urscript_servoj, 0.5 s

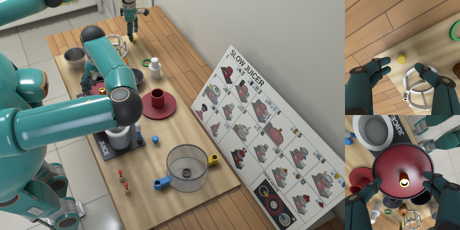R joints 95 39 -74 111 -86 85 122, 357 -5 170, -2 6 -100, -86 51 5, 89, tips 0 -54 146, 12 52 147, -12 52 146. L joints 81 45 -75 34 -88 80 -114, 615 376 65, 0 2 -100, -50 -87 -2, 51, tips 0 35 145, 12 -33 146, -12 -33 147. Torso joints 484. Base. Camera 217 -823 1007, 28 56 -78, 89 -45 0
servoj([1.6508, 0.6825, -1.2917, 1.9414, -1.5077, 1.4773, 2.1323]) # right
rq_move(75) # right
set_thumb([0.000, -0.054, 0.146]) # right
set_index([0.012, 0.052, 0.147]) # right
set_middle([-0.012, 0.052, 0.146]) # right
servoj([1.4105, 0.7826, -1.3105, 0.6000, -1.5405, 1.3955, -1.9980]) # left
rq_move(153) # left
set_thumb([0.000, 0.035, 0.145]) # left
set_index([0.012, -0.033, 0.146]) # left
set_middle([-0.012, -0.033, 0.147]) # left
set_torso([0.484])
set_base([0.000, 0.000, 0.0000])

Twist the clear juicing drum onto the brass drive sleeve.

servoj([1.6621, 0.8306, -1.2322, 1.9536, -1.4232, 1.5383, 2.0121]) # right
rq_move(0) # right
set_thumb([0.000, -0.089, 0.137]) # right
set_index([0.012, 0.087, 0.138]) # right
set_middle([-0.012, 0.088, 0.138]) # right
servoj([1.4107, 0.7815, -1.3105, 0.5979, -1.5405, 1.3955, -1.9990]) # left
rq_move(152) # left
set_index([0.012, -0.034, 0.146]) # left
set_middle([-0.012, -0.033, 0.146]) # left
